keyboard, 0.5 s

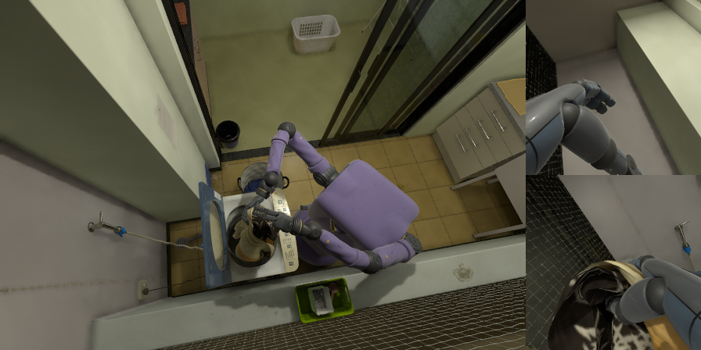R -26 1063 195, 13 26 -96, -99 -1 -14, 4, tips 18 44 102, 26 63 106, 7 63 106. L 9 898 201, -88 33 35, 39 91 13, 83, tips 17 11 104, 26 -92 106, 7 -92 106. Camera 2440, 1 93 36, 100 -1 0

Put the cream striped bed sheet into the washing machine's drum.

R> x4 L> d1 r4
